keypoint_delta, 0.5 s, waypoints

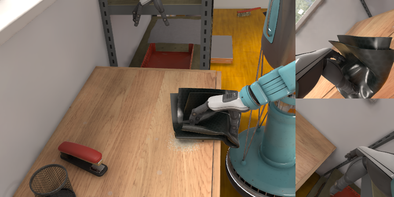R -22 449 1074, 0 100 0, -98 0 20, 96, tips 15 -12 123, 21 106 124, 4 106 125. L 143 596 647, -21 98 5, 95 21 -24, 95, tips 16 8 123, 21 -97 126, 4 -106 125. Camera 1411, -5 60 80, 100 8 0

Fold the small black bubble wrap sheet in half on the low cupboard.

R500500500 L460484510552478486556532488t499502501i500503501m500500500
